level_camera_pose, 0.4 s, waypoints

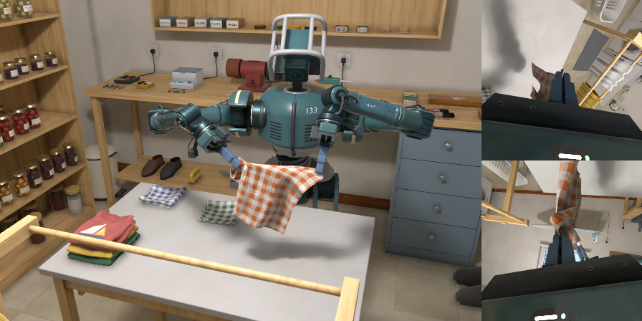R -22 544 1181, 68 54 -49, 35 34 87, 3. L 207 543 1135, -24 84 -49, -14 -53 -84, 2. Base. Camera 1661, -1 41 91, 100 2 0
R495636545568554451535534587003 L552636534476584451486447416002 B500500500

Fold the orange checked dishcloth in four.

R493636545573549453536532588005 L552636533474584452487448415002
